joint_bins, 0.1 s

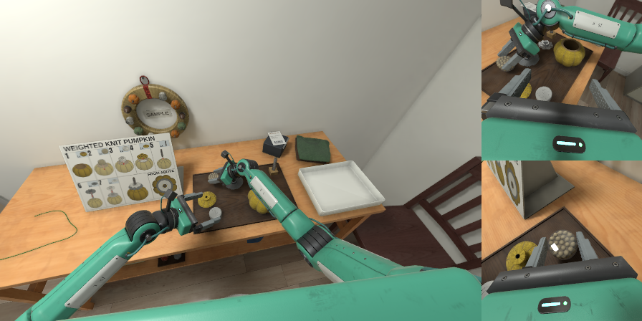R joints 30 2 -31 68 -125 53 -51, 688 63 66, 33 73 -60, 91 -41 0, 53. L joints 5 40 -35 126 -129 40 -17, 461 74 183, 45 -77 -45, -86 -51 0, 110. Torso joints 772. Base. Camera 135 -6 762, 68 -8 -73, -11 -99 0

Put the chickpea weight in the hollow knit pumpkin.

122 135 132 144 128 136 133 104 128 128 128 128 128 128 128 255 128 128 128 128
